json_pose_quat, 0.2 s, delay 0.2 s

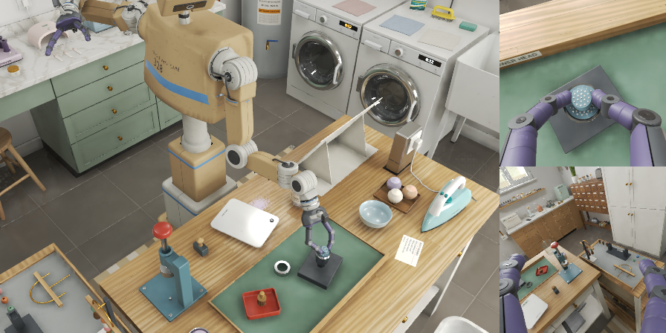R 359 -185 619, 56 79 -27, 71 -62 -33, 126, tips 0 -74 146, 0 74 147. L 75 735 125, 14 58 -80, 97 -26 -2, 18, tips 0 16 145, 0 -18 146. Base. Camera 971 1247 1392, -53 -51 -67, -70 71 2
{"right": {"position": [0.359, -0.185, 0.619], "rotation": [0.369, -0.760, -0.235, -0.481], "gripper": 0.126, "thumb": [0.000, -0.074, 0.146], "index": [0.000, 0.074, 0.147]}, "left": {"position": [0.075, 0.735, 0.125], "rotation": [0.199, -0.754, -0.576, -0.244], "gripper": 0.018, "thumb": [0.000, 0.016, 0.145], "index": [0.000, -0.018, 0.146]}, "base": [0.000, 0.000, 0.000]}

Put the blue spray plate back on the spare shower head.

{"right": {"rotation": [0.369, -0.760, -0.235, -0.480]}, "left": {"position": [0.075, 0.733, 0.123], "gripper": 0.003, "thumb": [0.000, 0.006, 0.141], "index": [0.000, -0.002, 0.140]}}
